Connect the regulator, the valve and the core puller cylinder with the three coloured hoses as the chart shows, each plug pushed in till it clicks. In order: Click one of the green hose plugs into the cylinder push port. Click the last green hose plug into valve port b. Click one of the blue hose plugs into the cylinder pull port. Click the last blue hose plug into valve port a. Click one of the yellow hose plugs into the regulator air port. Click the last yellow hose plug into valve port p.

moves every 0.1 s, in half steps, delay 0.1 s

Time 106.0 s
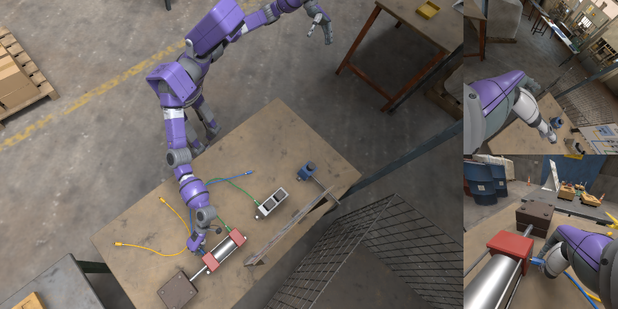C566 R487837277525592469424500435001t505536621i516559625m507545563r490543556e458792374 L613721494492545411406467491096t515512623i521394624m504394625r487393622e567754568

R531506504
R531506504
R529506505
R529508505t512530481
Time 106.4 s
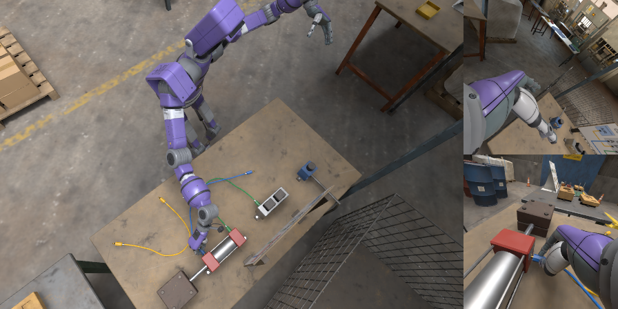C566 R489837278525592469424499436000t510549618i514568626m507545563r490543556e459794375 L613721494492545411406467491096t515512623i521394624m504394625r487393622e567754568

R528508503e503500501
R527506502t509524484i513441465
hold
hold
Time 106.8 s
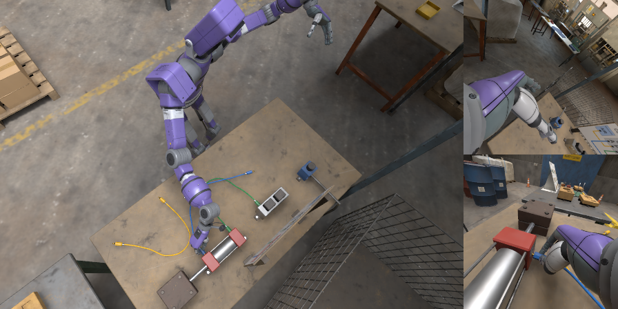C566 R490837279525592468423498436000t511552617i514572627m507545563r490543556e458794375 L613721494492545411406467491096t515512623i521394624m504394625r487393622e567754568

hold
R526506496
R528506492
R530506488
R532506487
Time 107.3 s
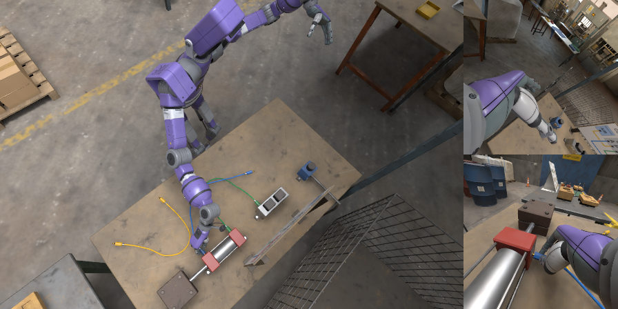C566 R490837279524592469423499436000t511552616i514572627m507545563r490543556e460793375 L613721495492545411406467491096t515512623i521394624m504394625r487393622e567754568

R531506485
R531506485
hold
hold
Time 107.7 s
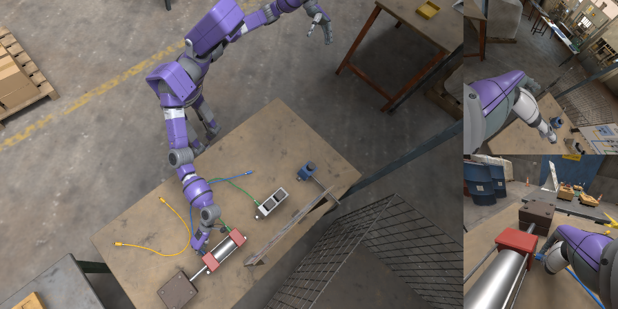C566 R491837278524592469423499436000t507552616i514572627m507546563r490543556e462791374 L613721495492545411406467491096t515512623i521394624m504394625r487393622e567754568

hold
R518506491t507512494i506465489
R507508493t501500500i500499500
R500508496t500499500i500501500
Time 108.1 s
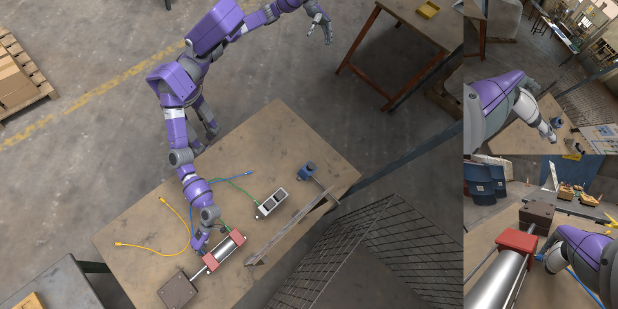C566 R491836277525592469423499436000t507551616i514571627m507546563r490543556e460792374 L614721495492545411406467491096t515512623i521394624m504394625r487393622e567754568

R490510499t501499500i500503500
R479510501i500502499
R472508501t501497501m500500501r500500501
R469510500t500496501i500500499
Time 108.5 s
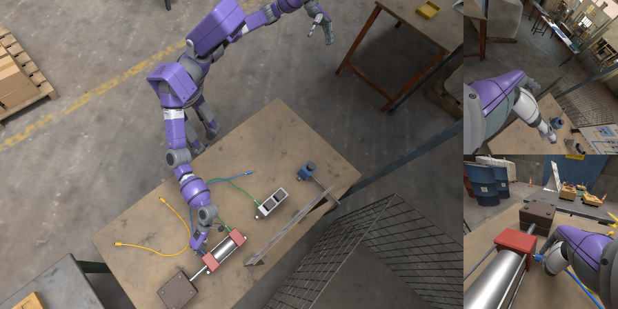C566 R489837278527591469425500434000t510546618i514574626m507546563r490543556e456794375 L614722495492545411406467491096t515512623i521394624m504394625r487393622e567754568

R469510500i500498500
R475510502i500497501
Rt493505498
R488510500t492508496i500498500
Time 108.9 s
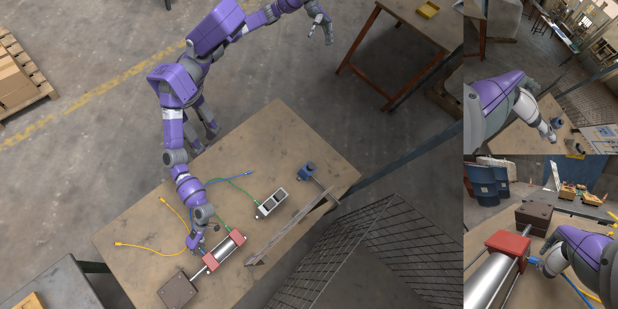C566 R486837278528591469425500434006t513538620i514572627m507546564r490543556e453795375 L614722494492545411406467491096t515512623i521394624m504394625r487393622e567754568

Rt491510496
Rt498494503i502489499m499498511r500497510
Rt502490504
R491512496t502490504i501490499
R496512498t500493502i500492499r500500502
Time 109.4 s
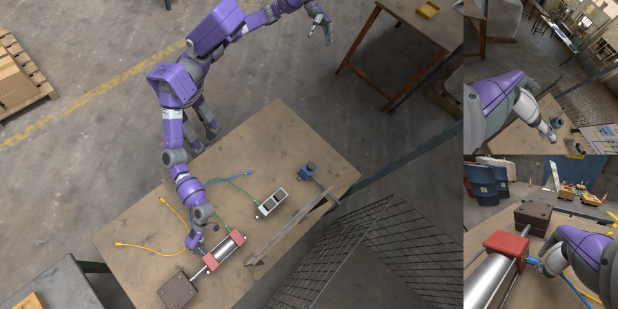C566 R484837278527591469425500434006t516532623i516562626m506543573r490540565e452795375 L614722494492545411406467491096t515512623i521394624m504394625r487393622e567754568

Ri500494500
Ri501495500
Ri501494500
Rt501511498i502491497
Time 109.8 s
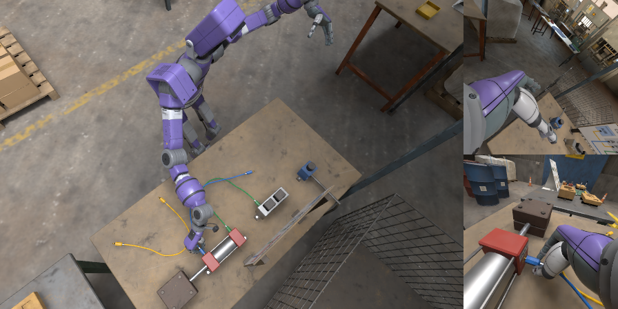C566 R484838278527591469425500434008t515526625i516556626m506544574r490540566e452795376 L614721494492545411406467491096t515512623i521394624m504394625r487393622e567754568

Rt503530489i505474486m500500497r500500497
Rt506545478i509461472
Rt507549473i510458467m501500497r500500497
Rt507548473i510457467m501500497r500500497
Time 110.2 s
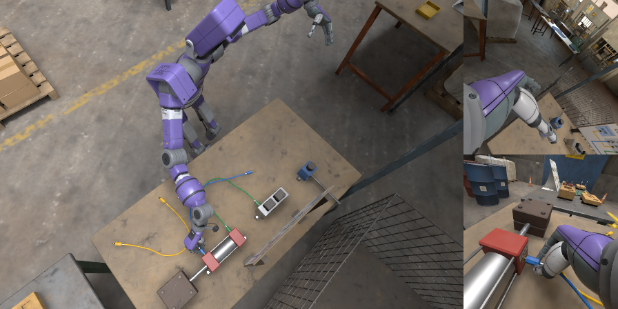C566 R484838278527591469425500434004t515529624i517553625m506544572r490540563e452795375 L614721494492545411406467491096t515512623i521394624m504394625r487393622e567754568

Rm500500497
Rt508545474i511455466m500500497r500500497
Rm500500497r500500497
hold
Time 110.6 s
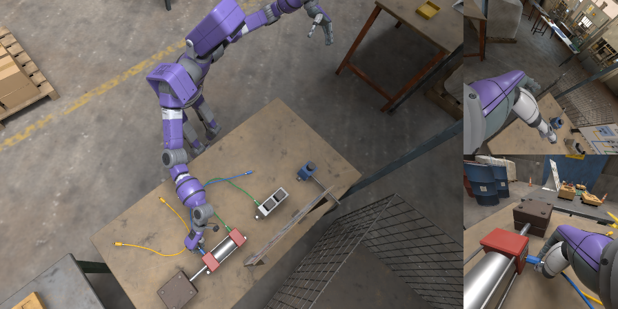C566 R485838278527591469425500434003t514532623i516556625m506544568r490540560e453795376 L614721494492545411406467491096t515512623i521394624m504394625r487393622e567754568

Rm500500497r500501497
hold
Ri511454465m500500497
R499500498m500501498r500501499
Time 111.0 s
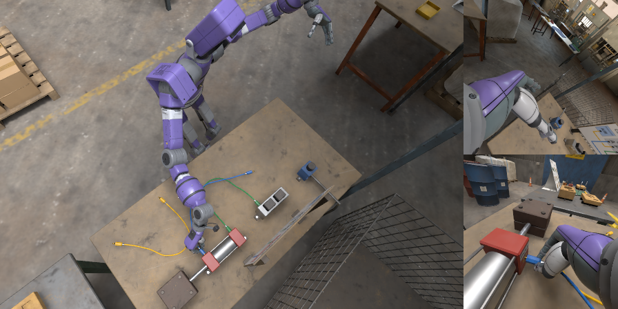C566 R485838278527591469425500434003t514532623i516556625m507544565r490541557e453795376 L614721494492545411406467491096t515512623i521394624m504394625r487393622e567754568

R504498500
R512496500499500498500
R518496498t508543476m500500499r500501499
R521496496
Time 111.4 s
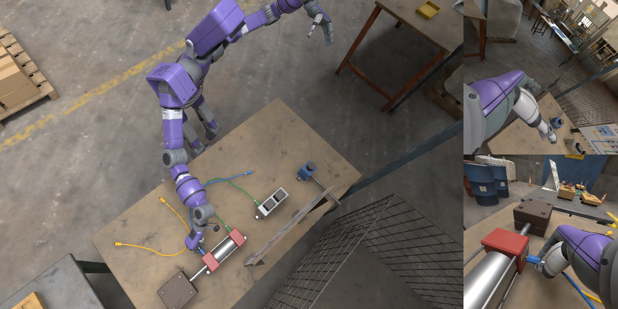C566 R485838278527591469424500434002t513534623i516558626m507545563r490542556e453795376 L614721494492545411406467491096t515512623i521394624m504394625r487393622e567754568

R526498496t508540477i512450463
R529498493t509538478
R531498492t509536479i513447461
R530496491t509538477i512448465
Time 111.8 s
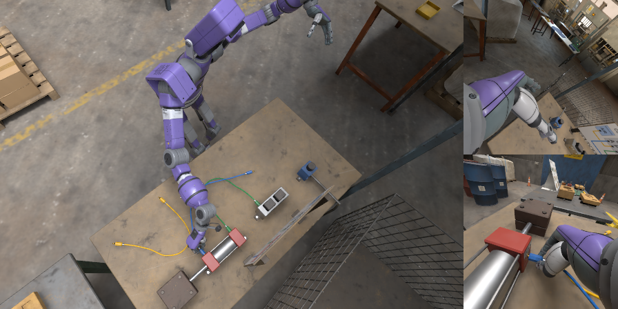C566 R488838278526591469424500435000t512539621i515563627m507545563r490543555e456794375 L613721494492545411406467491096t515512623i521394624m504394625r487393622e567754568

R528498492
R525496494
R525496494t509533479i513444464
R525496494
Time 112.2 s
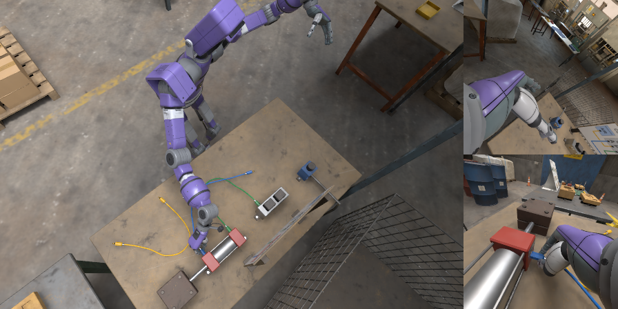C566 R489838278526592469424499435000t511544620i514567627m507545563r490543555e458794375 L613721494492545411406467491096t515512623i521394624m504394625r487393622e567754568

hold
hold
hold
R511496491t505517492i506466488
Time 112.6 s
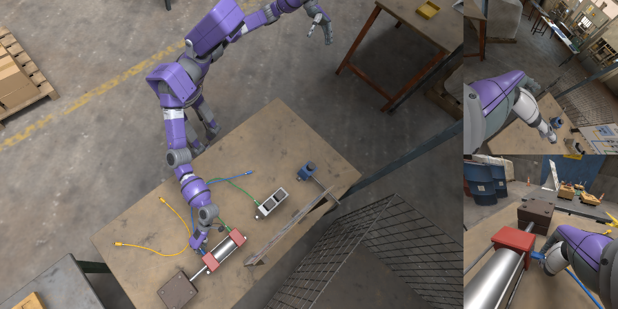C566 R489838278525592469423499436000t511545619i514568627m507545563r490543555e458794375 L613721494492545411406467491096t515512623i521394624m504394625r487393622e567754568

R500496488t500499500i500499500
R491498486i500501500
R485498488t501501499i500503500
R483498492t502501499i500503500
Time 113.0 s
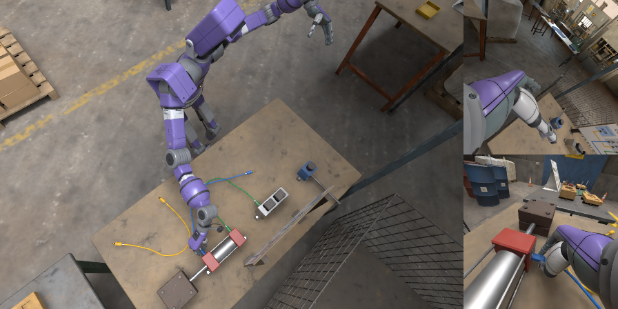C566 R489837277527591469425500434003t509538621i514568627m507545563r490543555e457794375 L614722494492545411406467491096t515512623i521394624m504394625r487393622e567754568

R486494497t502502499i499504500
R489482502t503494501i500505499m500499504r500499504
R490470506500498500500t505485502i501507499r500499505
R491468523499486498500t506479502i501507499m500499509r500499506
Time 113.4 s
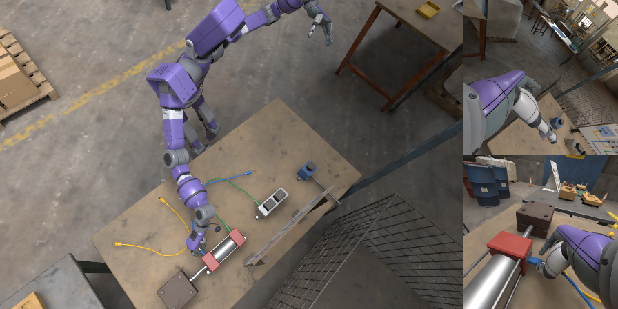C566 R486834277528591469425500434014t512530623i514574626m507544566r490542558e453794375 L614722494492545411406467491096t515512623i521394624m504394625r487393622e567754568

R493472542499472498500t503485502i500504499m500500506r500499506e421520517
R508476568499462498500t501494501i500501499m500500506r500499505e407524526
R523476589499458498500r500499504e409522532
R538482601499458498500
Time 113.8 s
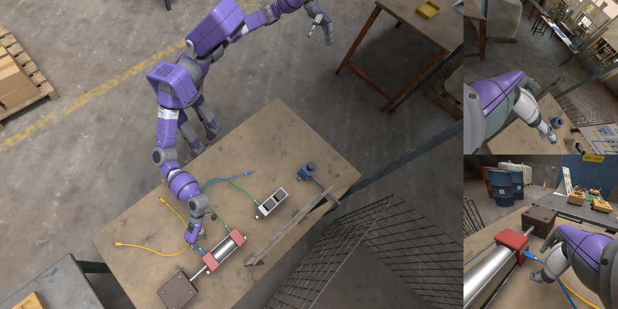C566 R488829290535590475442499418030t515516624i515578625m507543573r490541565e436799380 L614722494492545411406467491096t515512623i521394624m504394625r487393622e567754568

R545486601501462497500m500500501
R553492602501466497500
R557496601501468497500
R559500600502470499500e483514522
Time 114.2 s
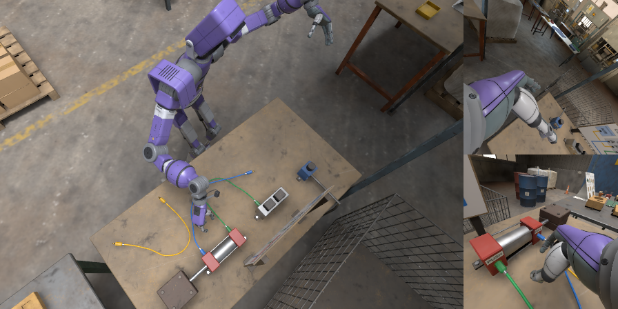C566 R498827311541589483464499407029t515516625i515578625m507543574r490540566e428803387 L614721494492545411406467491096t515512623i521394624m504394625r487393622e567754568

R559502597502472499500e488512519
R561502596501472497500e495514518
R560506595501472497500e502516518
R561508596502472499500e508518516
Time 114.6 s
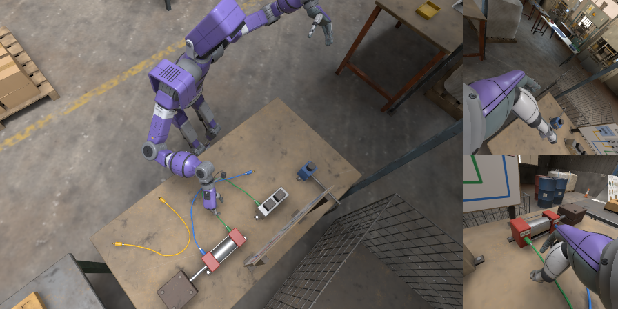C566 R511827331545589491483499401029t515516625i515578625m507543574r490540566e427806390 L614722494492545411406467491096t515512623i521394624m504394625r487393622e567754568

R560508595502474499500e511518514
R563512595501472497500e517520515
R562512591501472497500e519518514
R562518594501470497500e520518516
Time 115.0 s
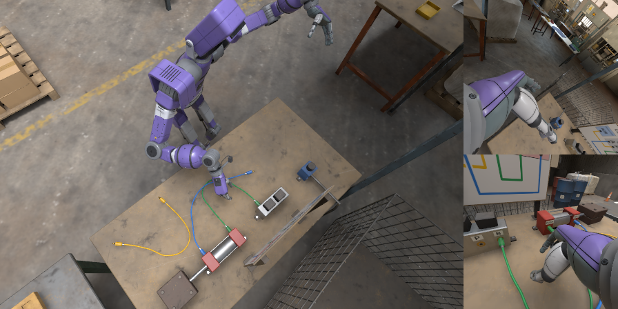C566 R524829351546589500502499400029t515516625i515578625m507543574r490540566e430810393 L614721494492545411406467491096t515512623i521394624m504394625r487393622e567754568

R560520590501470497500
R556526588501468497500
R552528583501466497500
R542526566502470499500
